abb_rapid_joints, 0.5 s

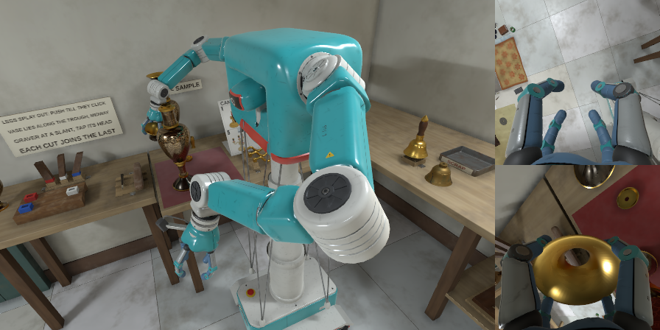R joints 22 88 -45 108 60 -59 -66, 399 -538 223, 28 -20 -94, -18 95 -26, 90, tips 0 -56 123, 47 0 121, 0 48 121, -46 0 121. L joints 49 68 -74 126 -135 69 14, 393 283 204, 34 -1 -94, 42 -90 16, 56, tips 0 35 123, 34 0 123, 0 -34 123, -34 0 123. Torso joints 597. Base. Camera 391 737 735, -27 -80 -53, -92 37 -9
T_ROB_R: MoveAbsJ [21.8,88.2,-45.3,108.2,60.3,-59.2,-65.9], vmax, fine, tool0;
T_ROB_R: g_MoveTo 89.9;
T_ROB_R: Set_thumb [0.0,-55.5,122.7];
T_ROB_R: Set_index [46.9,0.0,120.9];
T_ROB_R: Set_middle [0.0,47.8,121.3];
T_ROB_R: Set_ring [-46.5,0.0,120.9];
T_ROB_L: MoveAbsJ [48.7,67.7,-74.3,126.1,-135.1,68.7,13.7], vmax, fine, tool0;
T_ROB_L: g_MoveTo 55.9;
T_ROB_L: Set_thumb [0.0,35.0,122.9];
T_ROB_L: Set_index [34.3,0.0,123.3];
T_ROB_L: Set_middle [0.0,-34.3,123.0];
T_ROB_L: Set_ring [-34.3,0.0,123.3];
Set_torso [596.9];
Set_base [0.0,0.0,0.0];

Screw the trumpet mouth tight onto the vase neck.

T_ROB_R: MoveAbsJ [34.0,97.0,-42.6,117.5,73.7,-69.2,-108.5], vmax, fine, tool0;
T_ROB_R: g_MoveTo 74.6;
T_ROB_R: Set_thumb [0.0,-26.0,120.7];
T_ROB_R: Set_index [7.9,-5.0,112.0];
T_ROB_R: Set_middle [0.0,8.3,112.3];
T_ROB_R: Set_ring [-7.6,-5.0,112.0];
T_ROB_L: g_MoveTo 56.0;
T_ROB_L: Set_thumb [0.0,35.1,122.9];
T_ROB_L: Set_index [34.2,0.0,123.4];
T_ROB_L: Set_middle [0.0,-33.9,123.3];
T_ROB_L: Set_ring [-34.2,0.0,123.4];
